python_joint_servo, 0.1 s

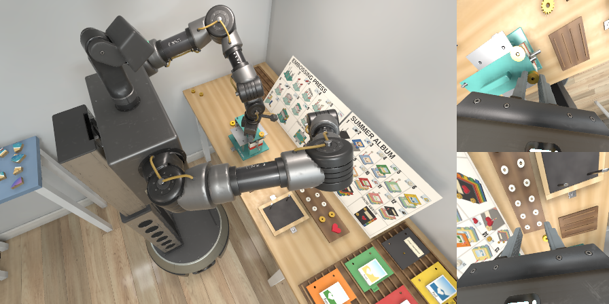R joints 105 26 -125 90 -61 13 70, 571 -257 155, 0 0 -100, -99 12 0, 46. L joints 109 -9 -125 99 -50 13 -26, 452 -16 153, 0 0 -100, -68 -73 0, 22. Torso joints 783. Base. Camera 97 -557 1027, 22 50 -84, 89 -45 -4
right.servo_j([1.826, 0.460, -2.186, 1.569, -1.072, 0.233, 1.216])
right.gripper.move(0.046)
left.servo_j([1.907, -0.149, -2.177, 1.734, -0.871, 0.230, -0.458])
left.gripper.move(0.022)
torso.move(0.783)
base.move(0.000, 0.000, 0.000)

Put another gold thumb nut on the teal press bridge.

right.servo_j([1.826, 0.461, -2.186, 1.569, -1.072, 0.234, 1.215])
left.servo_j([1.913, -0.158, -2.193, 1.734, -0.853, 0.235, -0.999])
left.gripper.move(0.000)
